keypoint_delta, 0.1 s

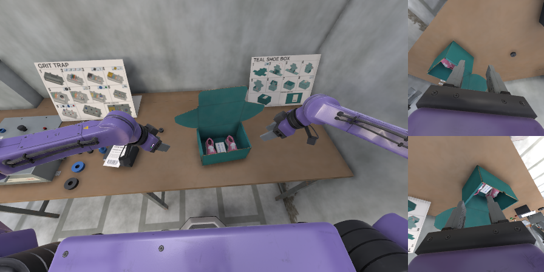R 262 509 356, -37 90 22, -59 -4 -81, 50. L -169 508 304, 28 91 32, -76 1 65, 50. Base. Head -3 56. Camera 1536, 0 83 56, 100 0 0

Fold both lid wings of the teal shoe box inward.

R536494536452480507486490489 L502493522541482519517490498 B500500500
